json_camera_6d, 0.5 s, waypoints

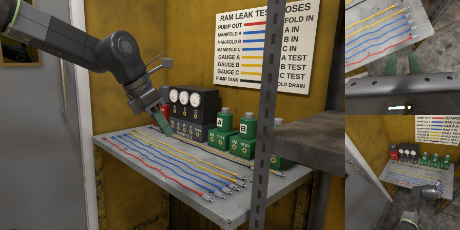R -18 36 652, 47 80 36, 34 21 -91, 25. Base. Camera 376, 0 -97 -23
{"arm": {"position": [-0.018, 0.036, 0.652], "rotation": [0.812, -0.555, 0.177, 0.345, 0.212, -0.914], "gripper": 0.025}, "base": [0.000, 0.000, 0.000]}

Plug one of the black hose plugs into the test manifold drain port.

{"arm": {"position": [-0.018, 0.066, 0.659], "rotation": [0.813, -0.555, 0.177, 0.345, 0.213, -0.914], "gripper": 0.025}, "base": [0.000, 0.000, 0.000]}
